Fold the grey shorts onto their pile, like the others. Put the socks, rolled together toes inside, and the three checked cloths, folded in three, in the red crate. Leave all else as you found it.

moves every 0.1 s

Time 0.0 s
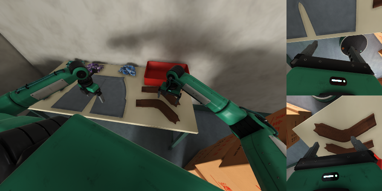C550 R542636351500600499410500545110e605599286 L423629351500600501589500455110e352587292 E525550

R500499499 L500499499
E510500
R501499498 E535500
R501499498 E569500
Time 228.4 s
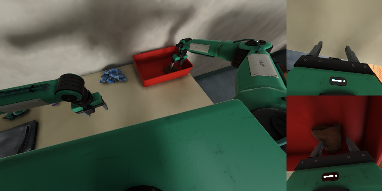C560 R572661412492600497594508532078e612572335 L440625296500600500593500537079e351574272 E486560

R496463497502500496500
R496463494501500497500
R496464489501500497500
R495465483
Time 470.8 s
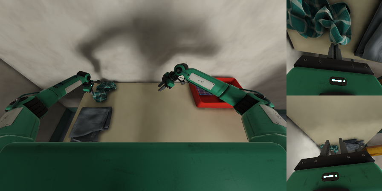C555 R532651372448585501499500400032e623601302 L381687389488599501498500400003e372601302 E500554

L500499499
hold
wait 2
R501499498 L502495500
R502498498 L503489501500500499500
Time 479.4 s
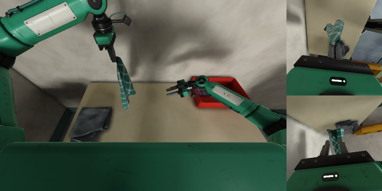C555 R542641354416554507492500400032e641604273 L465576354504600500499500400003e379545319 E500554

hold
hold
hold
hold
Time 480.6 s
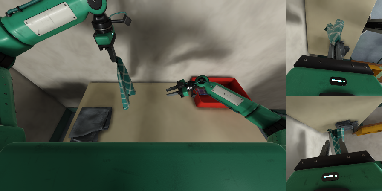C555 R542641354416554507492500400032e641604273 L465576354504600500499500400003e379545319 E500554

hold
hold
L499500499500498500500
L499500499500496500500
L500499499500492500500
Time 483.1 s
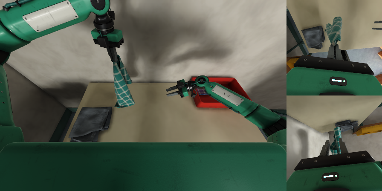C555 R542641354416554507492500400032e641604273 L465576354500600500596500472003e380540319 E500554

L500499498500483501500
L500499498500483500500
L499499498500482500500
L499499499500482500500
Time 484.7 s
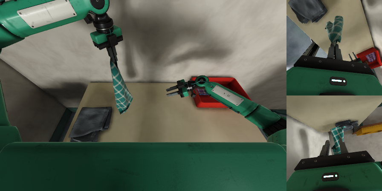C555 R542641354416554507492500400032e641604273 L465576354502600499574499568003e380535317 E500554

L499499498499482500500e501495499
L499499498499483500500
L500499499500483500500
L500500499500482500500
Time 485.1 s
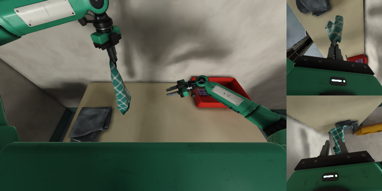C555 R542641354416554507492500400032e641604273 L465576354503600499550499586003e379533316 E500554

L499499498500482499500
L499499498500483499500
L499499498500483500500
L499499499499484500500
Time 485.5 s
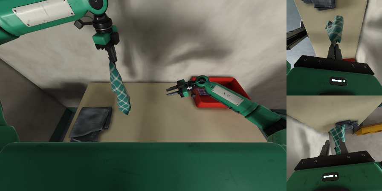C555 R542641354416554507492500400032e641604273 L465576354504600500526499597003e379533316 E500554

L499499499499487500500
L499499499500491500500
L500499499501494500500
hold
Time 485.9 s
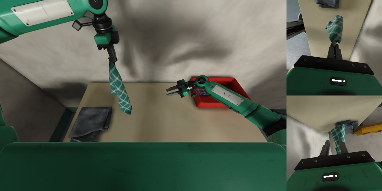C555 R542641354416554507492500400032e641604273 L465576354504600500511500599003e379532316 E500554

L499499498500499500500
hold
hold
hold
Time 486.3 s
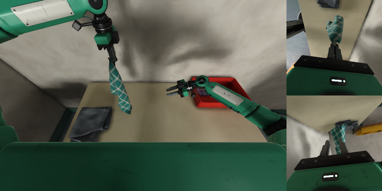C555 R542641354416554507492500400032e641604273 L465576354504600500510500599003e379532315 E500554

hold
hold
hold
hold
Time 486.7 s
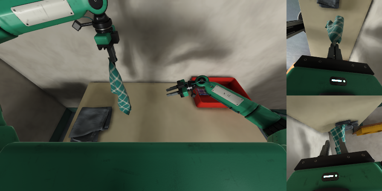C555 R542641354416554507492500400032e641604273 L465576354504600500510500599003e379532315 E500554

hold
hold
hold
hold
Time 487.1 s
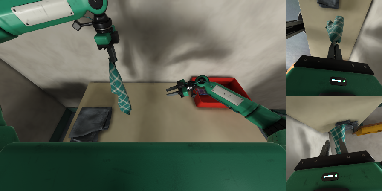C555 R542641354416554507492500400032e641604273 L465576354504600500510500599003e379532315 E500554

hold
hold
hold
hold
hold
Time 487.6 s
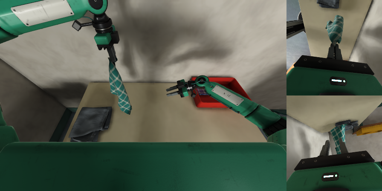C555 R542641354416554507492500400032e641604273 L465576354504600500510500599003e379532316 E500554

hold
hold
hold
hold
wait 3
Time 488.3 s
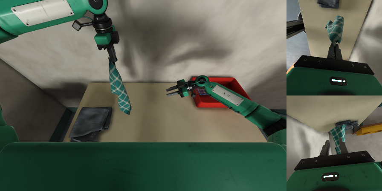C555 R542641354416554507492500400032e641604273 L465576354504600500510500599003e379532315 E500554

R498500499 L500499499500502499500
R497501499 L500499499500505499500
R495503498 L499499499501509500500
R493505497 L499499498501513500500e501500501
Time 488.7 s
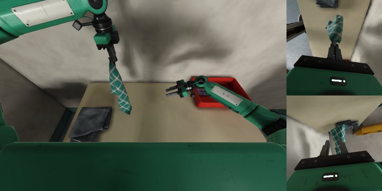C555 R541642354416554507492500400032e641605274 L465576354505600500518499598003e379533316 E500554

R492506496 L499499498501519500500
R491507496500501500500 L499499498501524500500
R490508497500501501500 L499500499501528500500
R490508497 L499500499502532499500
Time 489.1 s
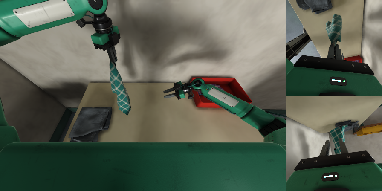C555 R537645353416553507491500400032e639607274 L465576354504600499550498587003e379534316 E500554

R490508496 L499499499502535499500e501505502
R490507496 L500499498502536500500
R490507496500501500500 L500499498502536500500
R491507497 L500499498502537500500
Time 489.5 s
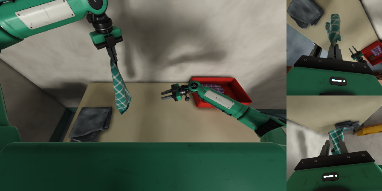C555 R533649352416553508491500400032e638609275 L465576354505600500587496549003e379537317 E500554

R490507497 L499499499502537500500
R490508497501500501500 L499499499502536499500e501505502
R490508497 L499499499502536499500
R491508496500501500500 L499499498502536500500
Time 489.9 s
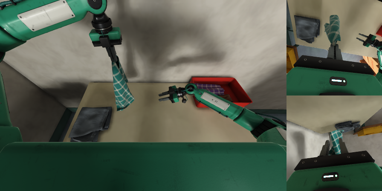C555 R529653351415552508490500400032e635612275 L465576354505600500600495497003e379539318 E500554

R490507496500501500500 L500500498502536500500
R490507496 L500499499502537500500e502505503
R491507497 L500499499502537500500
R491508497500501501500 L500499498502536499500
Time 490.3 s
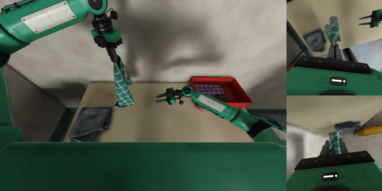C555 R525657350415552509490500401032e633615276 L465576354504600500584496445003e379542319 E500554

R490508497 L500500498502536499500
R490508496 L499499498502536500500e502504502
R490508496 L499499499502537500500
R491507497 L500499499502537500500
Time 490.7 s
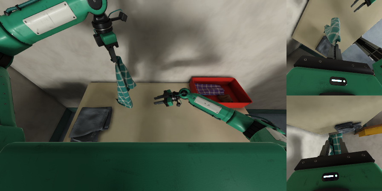C555 R521660349415551509489500401032e631617276 L465576354505600500543498410003e379544319 E500554

R491507497 L500499499502536500500
R490508497500501501500 L499499499502536500500e500504501
R490508496 L499499498502536499500
R490507496 L500499498502536499500
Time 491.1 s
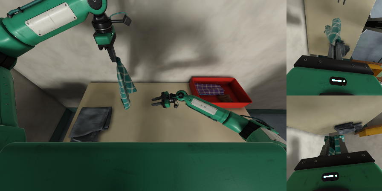C555 R517664348414550510488500401032e628620277 L465576354505600500490500400003e380546320 E500554

R490507497 L500499498502536500500
R491508497 L500499499502535500500e501496500
R491508497500501501500 L500500499502531500500e498489497
R491507496 L500499498501526499500
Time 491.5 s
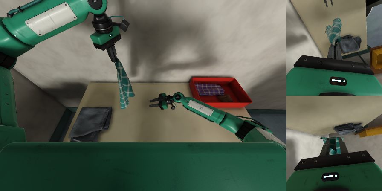C555 R514667347414550510488500401032e626623277 L465576354504600500447502415003e380545319 E500554

R492506496 L499499498501521499500
R493505497 L499499499501517500500
R494504498 L500499499501511500500
R496502499 L500499499500507500500
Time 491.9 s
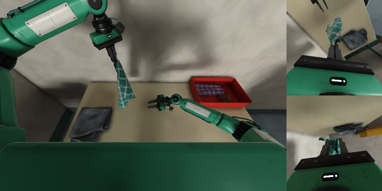C555 R510670347414550511487500401032e624625278 L465576354505600500424503435003e380546320 E500554

L500499498
R500499499
hold
hold
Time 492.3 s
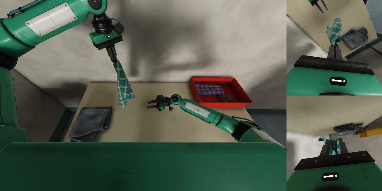C555 R510671347414550511487500401032e623625278 L465576354505600499422503437003e380546320 E500554

hold
hold
hold
R501500499
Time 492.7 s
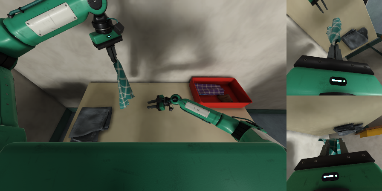C555 R510671347414550511487500401032e623625278 L465576354505600499422503437003e380546320 E500554

hold
hold
hold
hold
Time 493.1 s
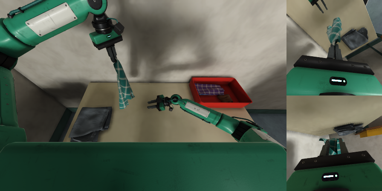C555 R510671347414550511487500401032e623625278 L465576354505600499422503437003e380546320 E500554

hold
hold
hold
hold
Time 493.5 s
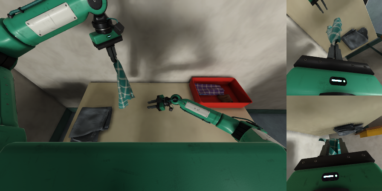C555 R510671347414550511487500401032e623625278 L465576354505600499422503437003e380546320 E500554

hold
hold
hold
hold
hold
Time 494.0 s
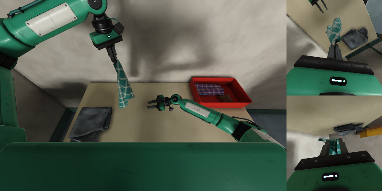C555 R510671347414550511487500401032e623625278 L465576354505600499422503437003e380546320 E500554

hold
hold
hold
hold
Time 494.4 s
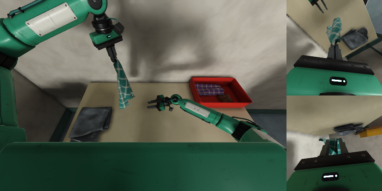C555 R510671347414550511487500401032e623625278 L465576354505600499422503437003e380546320 E500554

hold
hold
hold
hold
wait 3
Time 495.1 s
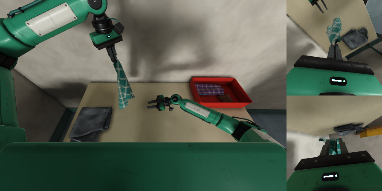C555 R510671347414550511487500401032e623625278 L465576354505600499422503437003e380546320 E500554

hold
hold
hold
hold
R496498499501499501503
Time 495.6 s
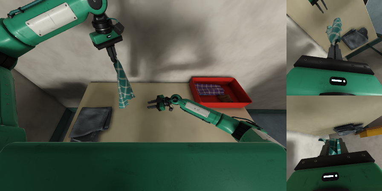C555 R510671347414550511487500401032e623625278 L465576354505600499422503437003e380546320 E500554

R491498500501497501500
R483497501500495502500
R476496502500493503500
R471495502500491504500
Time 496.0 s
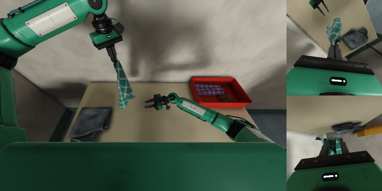C555 R505670347412547506493500400035e618627281 L465576354505600499422503437003e380546320 E500554

R469494503500490505500
R468494503500489505500
R468495502500490504503
R471495502500491504500
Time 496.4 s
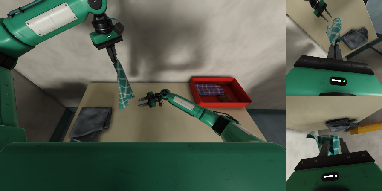C555 R491668349409541492508500400037e605631289 L465576354505600499422503437003e380546320 E500554

R475495502500491504500
R482496501500494503500
R489497500500497502500
R495498499500498501500
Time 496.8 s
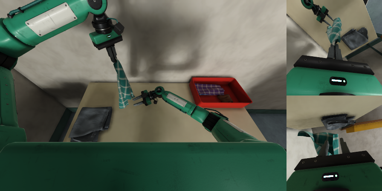C555 R481667350408536482519500402038e596633294 L465576354505600499422503437003e380546320 E500554

hold
hold
hold
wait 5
R495501498
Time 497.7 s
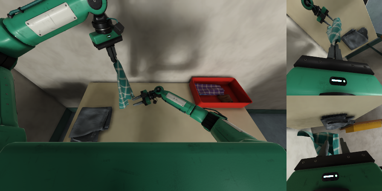C555 R481667350409536481520500402038e595633294 L465576354505600499422503437003e380546320 E500554

R489502497
R486503497
R486503497
R487503496
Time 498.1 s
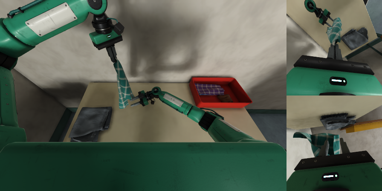C555 R476668350409536481520500402038e591634295 L465576354505600499422503437003e380546320 E500554

R487503496
R488504496
R488504496
R487504496
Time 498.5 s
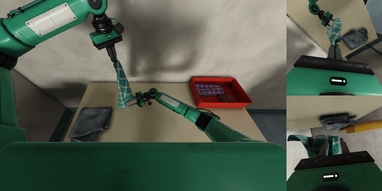C555 R470670349409536481520500402038e587635296 L465576354505600499422503437003e380546320 E500554

R488504496
R493502497
R498500498
hold
R501499499500500500497
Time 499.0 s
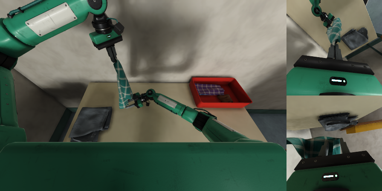C555 R466672348409536481520500402038e584635296 L465576354505600499422503437003e380546320 E500554

hold
hold
hold
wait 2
R501499499500500500493
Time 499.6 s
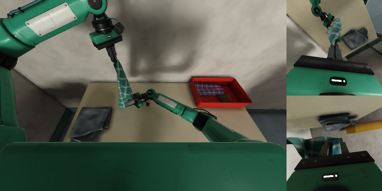C555 R466672348409536481520500402035e584635296 L465576354505600499422503437003e380546320 E500554

hold
hold
hold
R501499499500500500494
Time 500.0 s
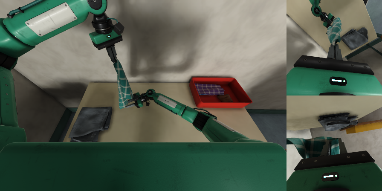C555 R466672348409536481520500402028e584635296 L465576354505600499422503437003e380546320 E500554

hold
R500499498500500500490
R500499498500500500490
R500499498500500500503
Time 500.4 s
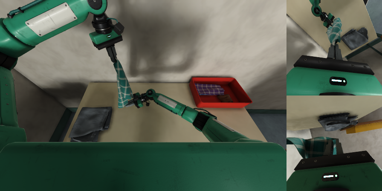C555 R466672348409536481520500402012e584635296 L465576354505600499422503437003e380546320 E500554

R501499499501500500496
hold
hold
hold
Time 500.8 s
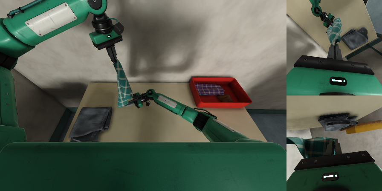C555 R467672348409536481520500402007e584635296 L465576354505600499422503437003e380546320 E500554

R500499498500500500495
hold
hold
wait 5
R504497499500500499500 L501499499
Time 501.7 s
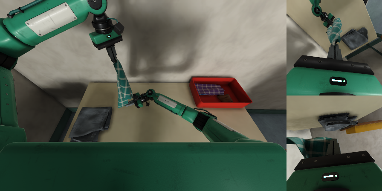C555 R466672348409536481520500402002e584635296 L465576354505600499422503437003e380546320 E500554

R509495498500500498500 L501499500
R517491497501500496500 L501499502501501501500
R523488496501500495500 L502499503
R529485495502500493500e528487501 L503499504500500501500
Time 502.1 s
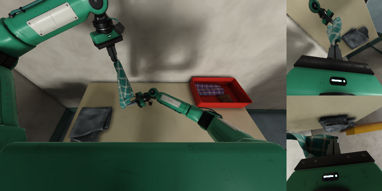C555 R473669347411541482520500402002e592632297 L465576355504600500422503438003e381546320 E500554

R533484494502500492500 L504500506500500502500
R534483494502500492500 L504500507
R534484494502499492500 L505500507501501501500e509496505
R534484493502499492500 L505501508501501501500
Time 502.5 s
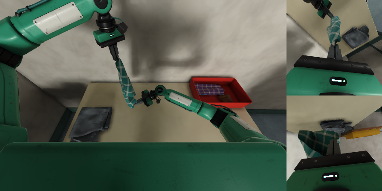C555 R487662344417553484520500402002e606624296 L467576359502600500422501438003e384545322 E500554

R534484493501500492500 L505501509500501502500
R534484493501500491500 L506502509500501502500
R534484493502500491500 L507502510501501501500
R534484491502500491500 L508504512502501501500
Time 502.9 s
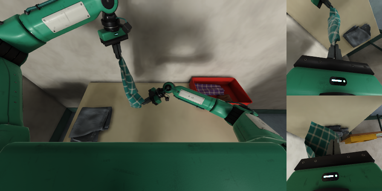C555 R500656342423562485519500402002e618615295 L469577363500600500421500439003e388544324 E500554

R535484490502500491500 L510506513502501501500
R536484490502500491500 L513508514502501502500
R536484490502500491500 L516510516502501502500
R535484489501501491500 L518512517503501501500
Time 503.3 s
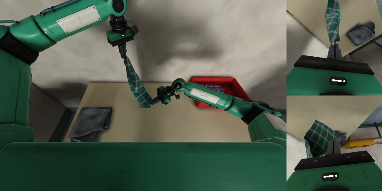C555 R517649337433573488519500402002e630605291 L475581370497600503420499440003e395545328 E500554

R535484489501501491500 L518513517503502501500
R534485489502500491500 L518515517502502501500
R534485489502500491500 L519516517502501501500
R533487490502501491500 L520517517503501501500e525503509
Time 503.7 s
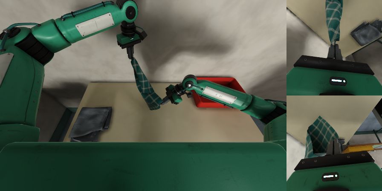C555 R532642332444582490517500402002e639595285 L483588378496600506419500442003e404548332 E500554

R531488492502500491500 L520516516503501501500
R529489493501500491500 L520516515502501501500
R528489494501501491500 L519517515502501501500
R527490494502501492500 L519518515503501502500
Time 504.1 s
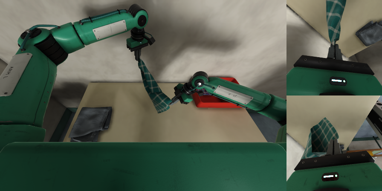C555 R545638329455589492516500401002e645588279 L492596386494599509418500443003e415550335 E500554

R526491494502501492500 L520518514
R526491494501501492500 L522519513503501501500
R525490495501501492500 L522521513503502501500
R525491495501501492500 L522522513
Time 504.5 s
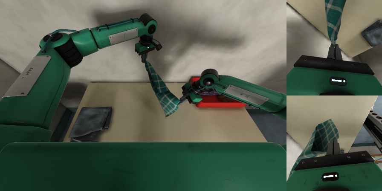C555 R555634327464593495515500401002e650582274 L501603391492599512417500444003e427554337 E500554

R524492495501501492500 L522522513502501501500
R523492495501501492500 L523524512503501501500
R522492496501501491500 L524525512503501501500
R522493496501501491500 L525526512503501501500
